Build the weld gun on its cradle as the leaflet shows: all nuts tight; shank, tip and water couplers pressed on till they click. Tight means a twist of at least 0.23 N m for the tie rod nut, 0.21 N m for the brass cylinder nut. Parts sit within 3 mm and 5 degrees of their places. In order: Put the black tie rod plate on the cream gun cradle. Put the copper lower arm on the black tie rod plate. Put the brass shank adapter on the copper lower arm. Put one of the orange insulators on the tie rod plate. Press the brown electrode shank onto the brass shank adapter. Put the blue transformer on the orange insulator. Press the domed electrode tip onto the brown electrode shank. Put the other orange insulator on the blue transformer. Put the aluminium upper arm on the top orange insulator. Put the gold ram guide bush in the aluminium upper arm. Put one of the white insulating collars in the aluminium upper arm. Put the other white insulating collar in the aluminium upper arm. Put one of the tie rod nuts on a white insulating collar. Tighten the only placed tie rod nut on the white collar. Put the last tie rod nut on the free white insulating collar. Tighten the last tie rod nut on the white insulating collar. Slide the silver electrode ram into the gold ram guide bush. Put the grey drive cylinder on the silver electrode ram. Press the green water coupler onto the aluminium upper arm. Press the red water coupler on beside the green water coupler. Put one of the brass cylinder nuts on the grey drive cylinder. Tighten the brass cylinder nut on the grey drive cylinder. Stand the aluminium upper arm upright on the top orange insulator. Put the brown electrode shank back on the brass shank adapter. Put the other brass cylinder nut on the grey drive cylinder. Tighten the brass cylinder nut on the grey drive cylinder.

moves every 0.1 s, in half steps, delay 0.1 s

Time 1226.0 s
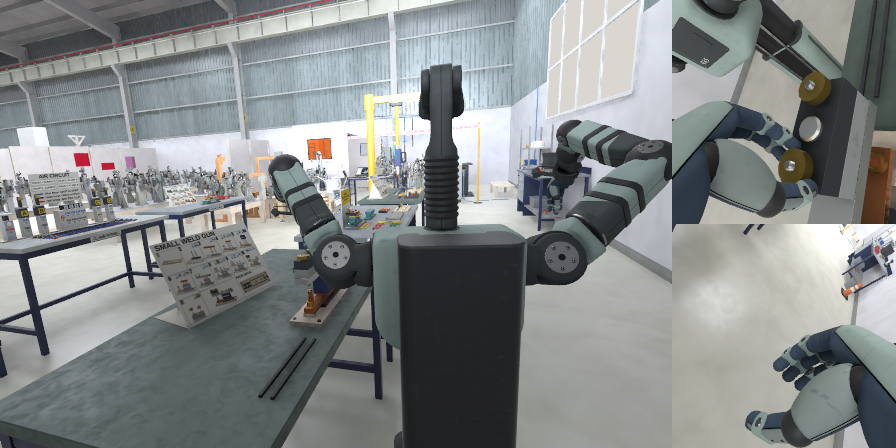C511 R669550519500600500534500594040t512513604i518566605m504566605r490567602e663512431 L476574525500600500444500583025t513479604i520443606m505442605r492466555e468507477

Lt500501500i500502500m500501500
Lt501489497i499508498m500506498r500500499
L499500497500506500500t502477492i498515496m499513495r500500498
L499500497500534500500t503469486i497518493m499516493
L499498497500558500500t503470487i497517494r500500498
L501498498499544502500t502470487m500515494r500500498
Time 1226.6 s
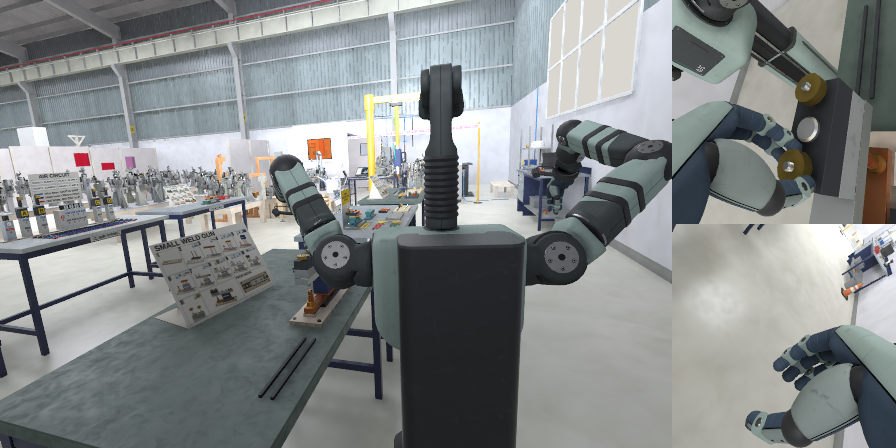C511 R668550519500600500534500594040t512513604i518566605m504566605r490567602e663512431 L476574525500600500453500589020t514477604i520445605m504443604r492466553e470507479

L501498498499518502500i498518494r500500498
Lt497471487r500500498
hold
Lt495471487m501513495r500500498
